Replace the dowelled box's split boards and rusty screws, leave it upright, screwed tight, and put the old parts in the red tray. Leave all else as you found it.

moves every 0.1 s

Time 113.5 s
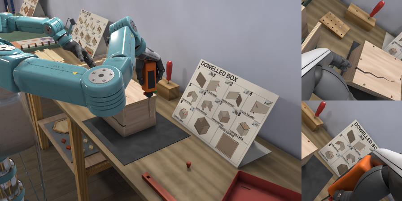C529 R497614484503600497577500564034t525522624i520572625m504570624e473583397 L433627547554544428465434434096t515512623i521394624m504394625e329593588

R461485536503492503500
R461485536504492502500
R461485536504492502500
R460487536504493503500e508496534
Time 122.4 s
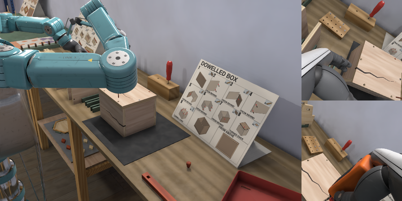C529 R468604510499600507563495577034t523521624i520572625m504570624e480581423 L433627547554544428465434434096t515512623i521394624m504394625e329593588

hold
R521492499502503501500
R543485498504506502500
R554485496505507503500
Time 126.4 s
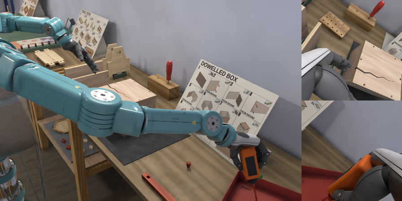C529 R574651414530595488593474526034t526522624i520572625m504569624e470594393 L433627547554544428465434434096t515512623i521394624m504394625e329593588

hold
hold
R500498500
hold
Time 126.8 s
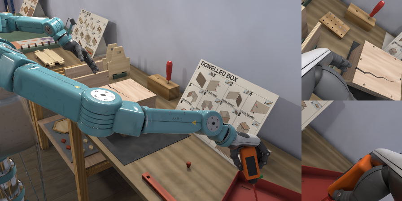C529 R574651413530595488593474526034t526522624i520572625m504569624e470594393 L433627547554544428465434434096t515512623i521394624m504394625e329593588

hold
hold
hold
hold
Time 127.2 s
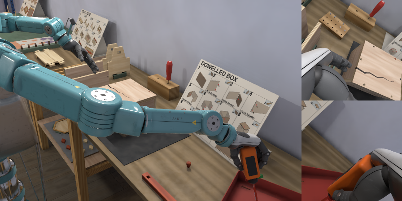C529 R575651413530595488593474526034t526522624i520572625m504569624e470594393 L433627547554544428465434434096t515512623i521394624m504394625e329593588

R499488500
R497478503499499501500
R489473516500497502500
R479475532501495503500
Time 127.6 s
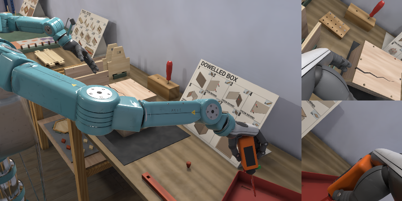C529 R571643418529595489593476529034t526522624i520572625m504569624e469591390 L433627547554544428465434434096t515512623i521394624m504394625e329593588

R475476541501494503500
R474478542501493503500e498489493
R473480543501493504500e498491496
R472483543501493504500e501494500
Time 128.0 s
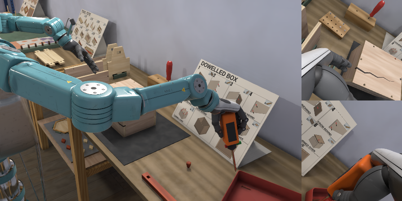C529 R560635436525597493591479537033t526522624i520572625m504569624e468587387 L433627547554544428465434434096t515512623i521394624m504394625e329593588

R472484544501493504500
R472485544501493504500
R473485545501493504500
R473485545501493504500
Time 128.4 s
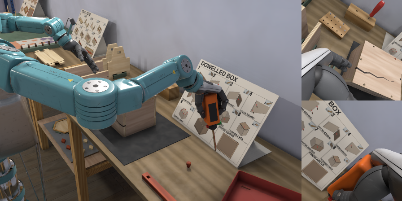C529 R549629454521598496587483546033t526522624i520572625m504569624e469587389 L433627547554544428465434434096t515512623i521394624m504394625e329593588

R473485544501493504500
R472485544502493504500
R472485544502493504500
R473485544501493504500
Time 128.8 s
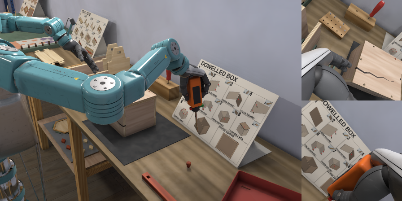C529 R537623473516599500583487554033t526522624i520572625m504569624e473587396 L433627547554544428465434434096t515512623i521394624m504394625e329593588

R473485544501493504500
R473485544501493504500e509498526
R472485544501493504500e509496529
R472485544501493504500e508496530
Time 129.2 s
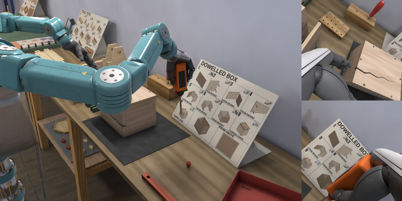C529 R525617492510600502578491562033t526522624i520572625m504569624e477587407 L433627547554544428465434434096t515512623i521394624m504394625e329593588

R473485543501493504500
R473485543501493504500
R473485544501493504500
R473485544501493504500
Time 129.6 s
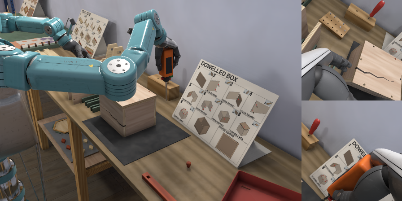C529 R514611510504600504572495570033t526522624i520572625m504569624e479586421 L433627547554544428465434434096t515512623i521394624m504394625e329593588

R473485544502493503500
R472488544502493503500
R472496544501493503500e497494536
R474504541501494503500
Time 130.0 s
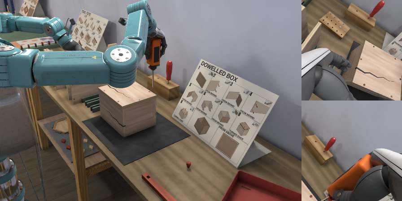C529 R502608529498600505564497577033t526522624i520572625m504569624e479584437 L433627547554544428465434434096t515512623i521394624m504394625e329593588

R484507526501496502500
R494507509
R500505500
hold
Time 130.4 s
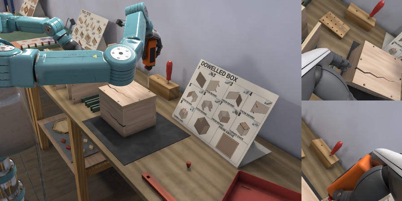C529 R500611534497600506562497578033t526522624i520572625m504569624e478585442 L433627547554544428465434434096t515512623i521394624m504394625e329593588

R500500499
hold
hold
hold
